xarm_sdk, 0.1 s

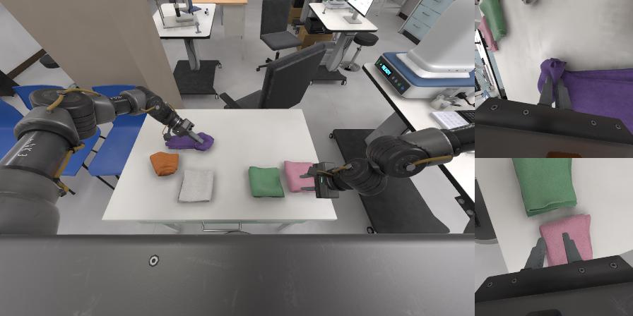R 358 -251 883, 31 31 -90, 94 0 33, 34. L 592 179 835, -18 -66 -73, 33 65 -68, 7. Base. Camera 119 0 1434, 53 0 -85, 0 -100 0
right.set_servo_cartesian([357.6, -251.4, 882.9, 159.9, -16.8, 96.0])
right.set_gripper_position(261)
left.set_servo_cartesian([592.3, 178.5, 835.1, -136.9, 5.8, 158.7])
left.set_gripper_position(55)
base.move(0.0, 0.0, 0.0)

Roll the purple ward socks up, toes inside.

right.set_servo_cartesian([357.7, -251.4, 883.0, 159.9, -16.8, 96.0])
left.set_servo_cartesian([593.4, 180.8, 829.7, -135.2, 5.8, 159.6])
left.set_gripper_position(33)
